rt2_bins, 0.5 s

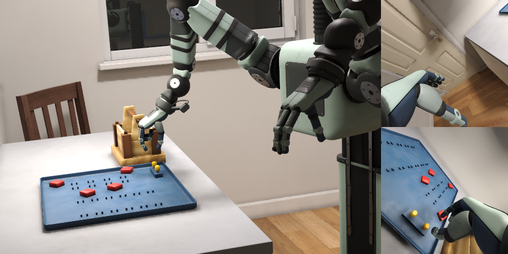R 344 -458 84, 1 0 -100, 96 -29 1, 16, tips 13 18 104, 13 57 105, 5 37 62, -8 34 55. L 437 352 266, 0 0 -100, -100 0 0, 81, tips 13 10 103, 18 -89 104, 3 -89 105, -11 -90 102. Base. Camera 1144 1218 554, -48 -85 -22, -86 50 -7

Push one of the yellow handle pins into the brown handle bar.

0 127 129 114 128 128 128 206 128 128 128 128 129 129 128 128 129 128 128 129 128 128 128 128 128 128 0 128 128 128 128 128 128 128 128 128 128 128 128 128 128 128
